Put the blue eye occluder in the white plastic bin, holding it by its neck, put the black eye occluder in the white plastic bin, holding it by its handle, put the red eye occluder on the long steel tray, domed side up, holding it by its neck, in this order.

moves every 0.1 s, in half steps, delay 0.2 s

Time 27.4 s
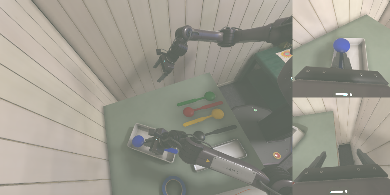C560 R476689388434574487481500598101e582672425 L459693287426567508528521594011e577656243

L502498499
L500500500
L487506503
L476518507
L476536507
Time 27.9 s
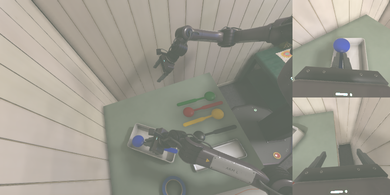C560 R476689388434574487481500598101e582672425 L458694287426567508528520594011e577656243

L485552505
L495558503
L502556500500500502500
L503546497
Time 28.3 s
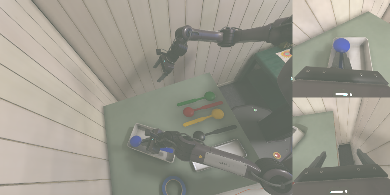C560 R475689388434574487481500598101e582672425 L453703288426567507528521594011e575656250

L503538497
L504524499
L504516499500500500513
L504506499
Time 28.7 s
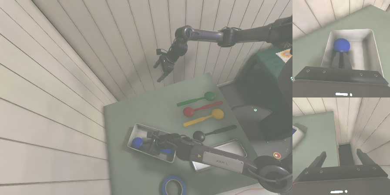C560 R476689388434574487481500598101e582672425 L453713288426567507528521594011e576660252

hold
hold
hold
hold
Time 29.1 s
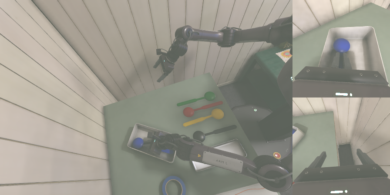C560 R476689388434574487481500598101e583672425 L453715288426567507528521594015e576661253

L502498499
hold
hold
hold
hold
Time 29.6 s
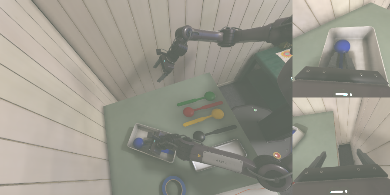C560 R476689388434574487481500598101e583672425 L453715288426567507528521594024e576661253

hold
L505498497
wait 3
L504474499
L504448499
L504422499
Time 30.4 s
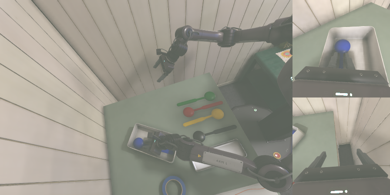C560 R476689388434574487481500598101e582672425 L453715288426567507528521594024e576661253

L513410499500498498500
L538416505503494497500
L568436509503490495504e513508472
L592468511502486490500
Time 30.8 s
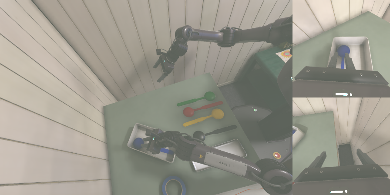C560 R476689388434574487481500598101e582672425 L454700288426567507528521594024e575656249

L604494512503484488506
L608506513505484489500
L607508515504484491500
L601508515504484491500
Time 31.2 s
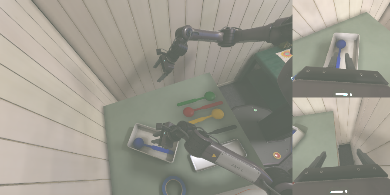C560 R476689388434574487481500598101e583672425 L473691291430571502520517596029e580660242

L595508516504486491503e505522513
L580504517504490493500e485452484
L561504510504490493500e476404462
L551506500502490492500e479398468
